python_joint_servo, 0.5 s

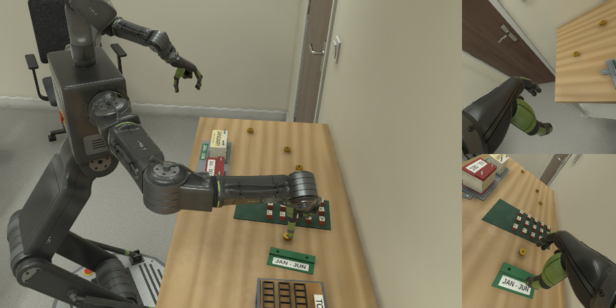R joints 102 89 -107 74 125 -68 -66, 405 -549 106, 0 1 -100, 73 68 0, 72, tips 15 3 124, 24 90 126, 7 90 126, -10 41 67, -21 39 59. L joints 111 71 -111 130 61 -67 66, 433 259 146, 0 0 -100, -100 0 0, 73, tips 15 -3 124, 24 -90 125, 6 -90 125, -10 -40 66, -21 -39 59. Torso joints 419. Base. Camera -155 -1224 880, 40 74 -55, 89 -45 3
right.servo_j([1.774, 1.562, -1.861, 1.297, 2.189, -1.184, -1.159])
right.gripper.move(0.072)
right.move_thumb(0.015, 0.003, 0.124)
right.move_index(0.024, 0.090, 0.126)
right.move_middle(0.007, 0.090, 0.126)
right.move_ring(-0.010, 0.041, 0.067)
right.move_little(-0.021, 0.039, 0.059)
left.servo_j([1.942, 1.236, -1.935, 2.274, 1.071, -1.172, 1.159])
left.gripper.move(0.073)
left.move_thumb(0.015, -0.003, 0.124)
left.move_index(0.024, -0.090, 0.125)
left.move_middle(0.006, -0.090, 0.125)
left.move_ring(-0.010, -0.040, 0.066)
left.move_little(-0.021, -0.039, 0.059)
torso.move(0.419)
base.move(0.000, 0.000, 0.000)

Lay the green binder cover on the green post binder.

right.servo_j([1.636, 1.455, -2.013, 1.072, 2.446, -1.114, -1.510])
right.move_index(0.024, 0.091, 0.126)
left.servo_j([1.937, 1.236, -1.938, 2.275, 1.063, -1.168, 1.163])
left.move_index(0.024, -0.091, 0.125)
left.move_middle(0.006, -0.091, 0.125)
torso.move(0.421)
